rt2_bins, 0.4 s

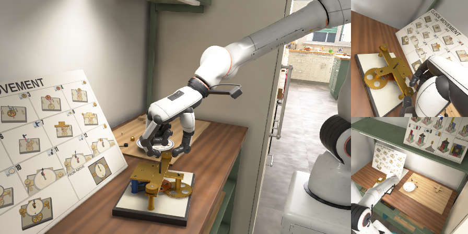R 504 287 61, 5 5 -100, 62 78 7, 16, tips 24 40 155, 24 93 156, 9 62 105, -14 57 94, -31 55 85. Camera 185 929 390, 40 -87 -29, -90 -44 7

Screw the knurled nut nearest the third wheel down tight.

0 129 129 128 127 127 214 227 128 128 128 128 128 128 128 128 128 128 128 128 128 128 128
